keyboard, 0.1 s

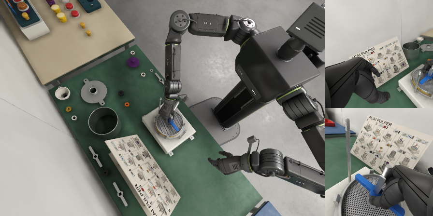R 112 943 291, 32 91 -25, -63 1 -78, 14, tips 13 21 104, 13 58 105, 6 37 55, -9 35 49, -18 34 44. L 269 742 83, -21 89 40, 88 0 47, 26, tips 13 -13 105, 13 -66 105, 5 -37 62, -8 -34 55, -18 -33 50. Base. Camera 1844, 7 93 36, 100 -7 0

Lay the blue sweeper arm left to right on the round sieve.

R> f3 x14
